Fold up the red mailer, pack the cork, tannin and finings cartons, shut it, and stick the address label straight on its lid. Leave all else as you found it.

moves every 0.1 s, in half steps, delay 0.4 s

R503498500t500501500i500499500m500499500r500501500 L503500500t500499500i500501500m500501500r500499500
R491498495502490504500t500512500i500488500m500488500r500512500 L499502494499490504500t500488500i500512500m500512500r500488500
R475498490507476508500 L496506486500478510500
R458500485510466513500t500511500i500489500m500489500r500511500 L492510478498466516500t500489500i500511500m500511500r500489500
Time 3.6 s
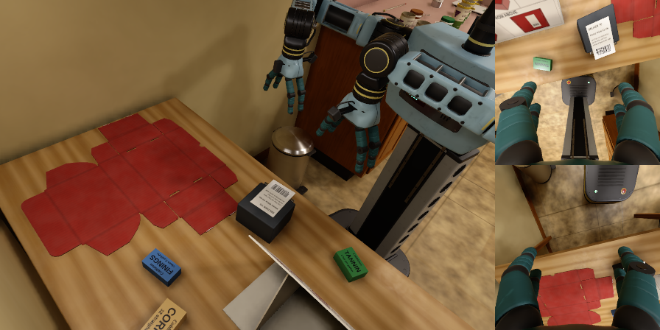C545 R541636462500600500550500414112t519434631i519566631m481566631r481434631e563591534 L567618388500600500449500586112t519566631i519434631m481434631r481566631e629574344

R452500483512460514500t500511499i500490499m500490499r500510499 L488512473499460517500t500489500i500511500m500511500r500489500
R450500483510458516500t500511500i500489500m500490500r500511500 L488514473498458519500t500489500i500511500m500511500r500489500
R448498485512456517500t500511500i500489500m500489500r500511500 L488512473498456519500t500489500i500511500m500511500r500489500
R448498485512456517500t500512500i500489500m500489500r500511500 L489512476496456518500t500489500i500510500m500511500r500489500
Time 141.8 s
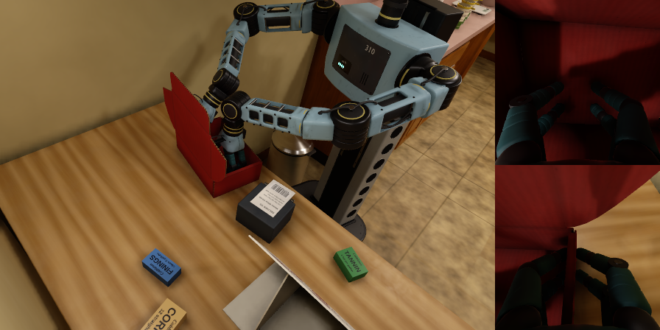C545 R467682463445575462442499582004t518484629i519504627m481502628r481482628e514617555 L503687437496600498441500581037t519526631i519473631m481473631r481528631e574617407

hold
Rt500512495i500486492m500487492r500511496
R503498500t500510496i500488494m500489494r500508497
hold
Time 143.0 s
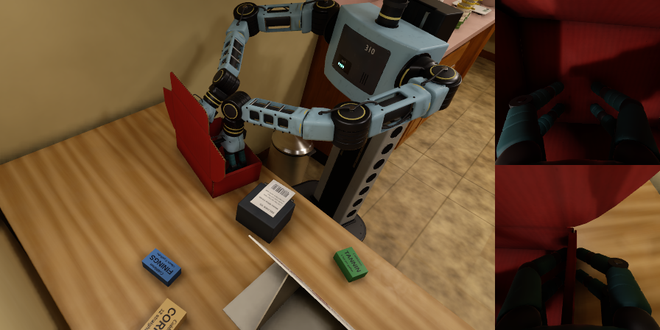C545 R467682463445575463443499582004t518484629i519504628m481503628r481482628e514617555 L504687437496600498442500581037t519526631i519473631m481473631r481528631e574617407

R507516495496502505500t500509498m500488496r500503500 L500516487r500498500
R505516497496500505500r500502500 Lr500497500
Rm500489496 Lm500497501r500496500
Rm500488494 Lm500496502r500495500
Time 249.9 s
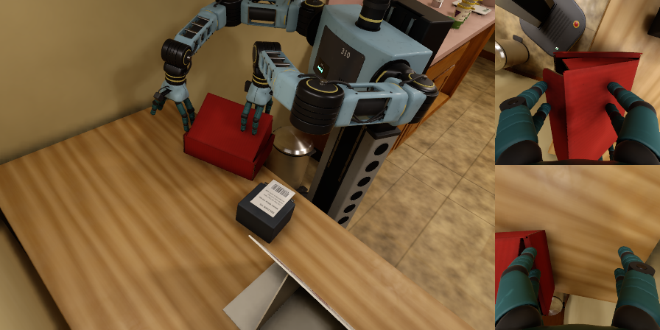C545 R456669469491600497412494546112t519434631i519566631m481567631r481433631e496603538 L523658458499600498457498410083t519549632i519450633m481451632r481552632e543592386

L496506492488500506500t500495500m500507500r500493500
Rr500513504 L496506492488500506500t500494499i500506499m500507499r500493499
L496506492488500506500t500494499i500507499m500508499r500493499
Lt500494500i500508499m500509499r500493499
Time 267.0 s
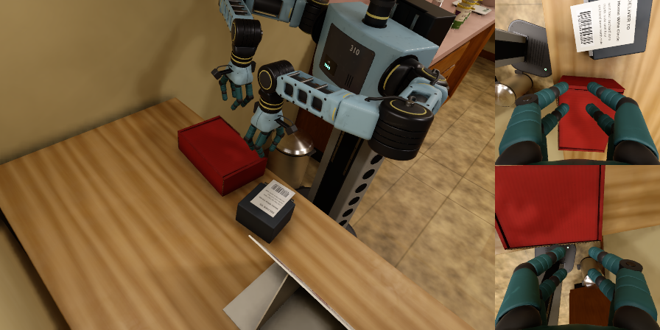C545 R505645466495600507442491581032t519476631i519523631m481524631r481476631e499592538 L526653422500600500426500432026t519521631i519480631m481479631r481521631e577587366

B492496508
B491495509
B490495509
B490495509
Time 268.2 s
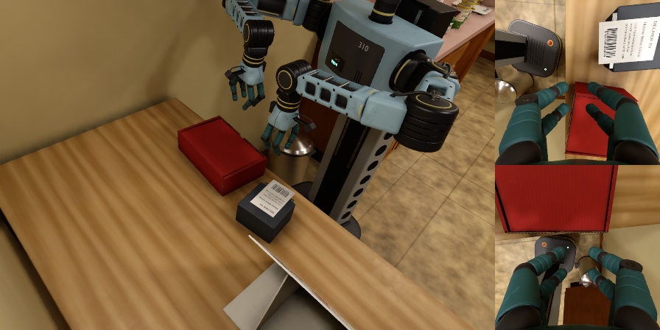C545 R513646468494600507436491577032t519476631i519523631m481524631r481476631e502592540 L538653426500600500432500427026t519521631i519480631m481479631r481521631e593587374

B492496508
B492496507
B493496507
B493496507
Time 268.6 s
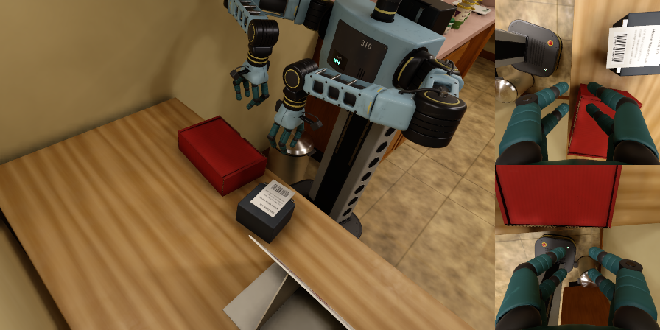C545 R517646469494600507434491575032t519476631i519523631m481524631r481476631e504592540 L543653428500600500434500425026t519521631i519480631m481479631r481521631e600587378

B494496506
B495497505
B496498504
B496498503
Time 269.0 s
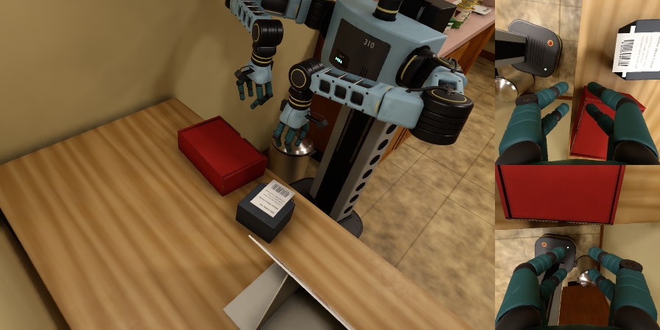C545 R519646470494600506432491573032t519476631i519523631m481524631r481476631e505592541 L546653429500600500436500423026t519521631i519480631m481479631r481521631e605587381

B497498503
hold
B499500501
hold
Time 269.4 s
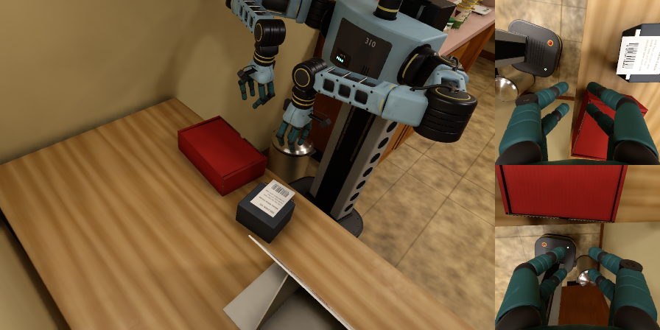C545 R521646471494600506432491572032t519476631i519523631m481524631r481476631e505592541 L548653430500600500436500423026t519521631i519480631m481479631r481521631e607587383

hold
hold
hold
hold
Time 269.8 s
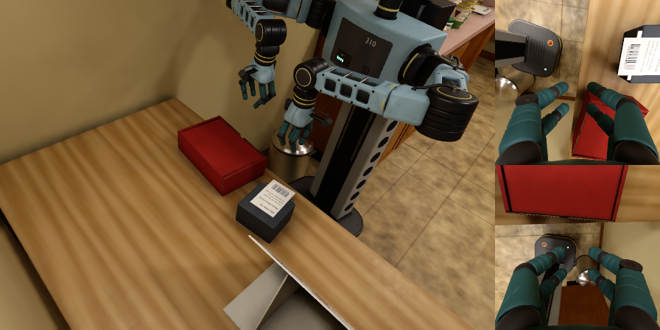C545 R521646471494600506431491572032t519476631i519523631m481524631r481476631e505592542 L549653431500600500437500422026t519521631i519480631m481479631r481521631e608587384

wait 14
R461502485500502497500
R418506468499506494500
R387508456499508492500
R379510453499508489500
R379508453497508490500
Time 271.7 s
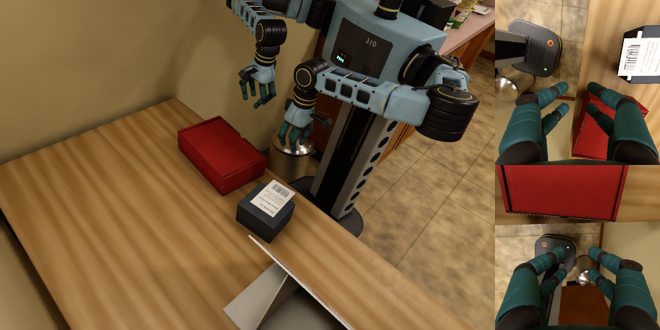C545 R521646471494600506431491572032t519476631i519523631m481524631r481476631e505592542 L549653431500600500437500422026t519521631i519480631m481479631r481521631e608587383

R379508453499508492500
R379508453498508493500
R387508456498508493500
R421506471
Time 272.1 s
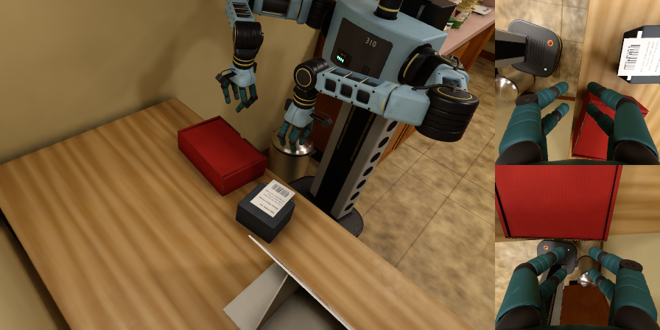C545 R505647465500600507434495575032t519476631i519523631m481524631r481476631e505594537 L549653431500600500437500422026t519521631i519480631m481479631r481521631e608587384

R460502486
hold
hold
hold
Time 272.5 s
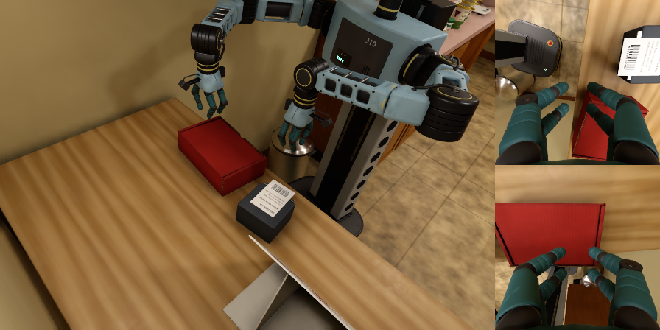C545 R484648456507600506437499578032t519476631i519523631m481524631r481476631e508596524 L549653431500600500437500422026t519521631i519480631m481479631r481521631e608587384

hold
L502502504503502500500
L502508514509510502500
L502516530516520505500
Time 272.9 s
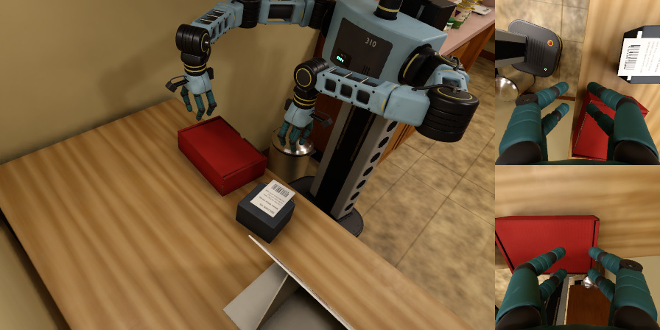C545 R479649454507600506438500578032t519476631i519523631m481524631r481476631e509596520 L549653431500600500437500422026t519521631i519480631m481479631r481521631e608587383

L500526548525530507500e501520496
L499532566534540512500e501526496
L501536582544550519500e504532495
L502536598552556528500e509546492
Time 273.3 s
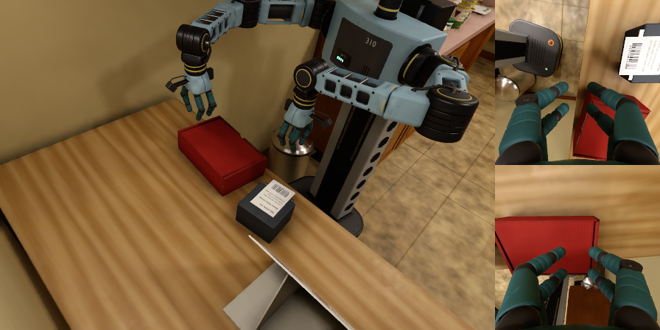C545 R479649454507600506438500578032t519476631i519523631m481524631r481476631e509596520 L549654431500600502436502424026t519521631i519480631m481479631r481521631e608588383

L500530610559560539500e514554488
L498520616564560551500e517560491
L497508617566556565500e526566490
L492492611565546579500e533570490
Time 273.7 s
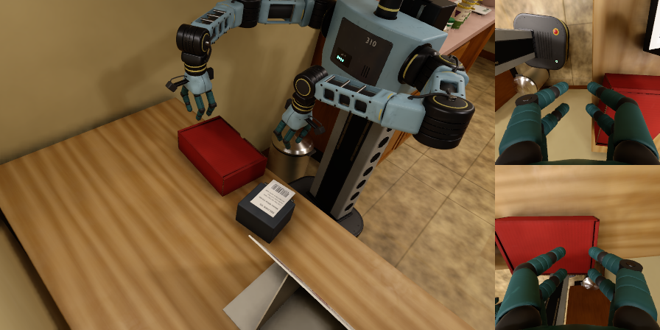C545 R479649454507600506438500578032t519476631i519523631m481524631r481476631e509596520 L548659442497598520420509441026t519521631i519480631m481479631r481521631e608592383

L488478600559534593500e536572493
L481470579552518602500e541576497
L474464553540498608500e544574499
L465456526527476611500e548576504
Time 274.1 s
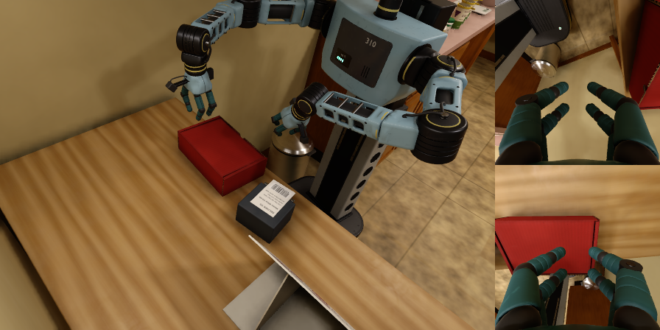C545 R479649454507600506438500578032t519476631i519523631m481524631r481476631e509596520 L548663462486581557403500476026t519521631i519479631m481479631r481521631e611601381

L449428506519452609500e541584512
L433390485518428600500e531594525
L423374449517406582500e523598536
L431390407510390559500e521598545
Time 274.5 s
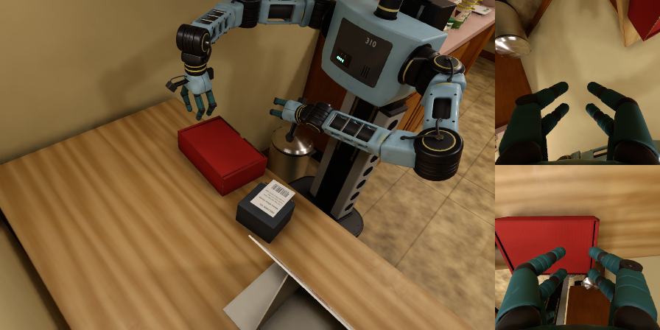C545 R479649454507600505438500578032t519476631i519523631m481524631r481476631e509596520 L543658478460543581414452484026t519521631i519479631m481479631r481521631e616613381

L452424373503382535500e523596549
L479468349494378508500e526590554
L508510341488382483500e528584558
L536544348485392460500e531576558
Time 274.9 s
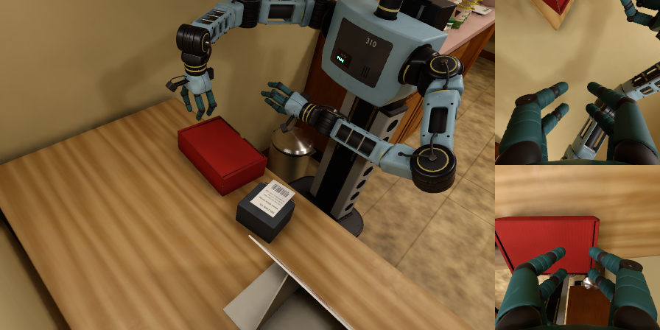C545 R479649454507600506438500578032t519476631i519523631m481524631r481476631e509596520 L531640476421499561467417455026t519521631i519479631m481479631r481521631e622626383

L562570363485404445500e531568558
L579582384486418433500e529560556
L591586407489432427500e528550552
L594582429493446428500e523540549
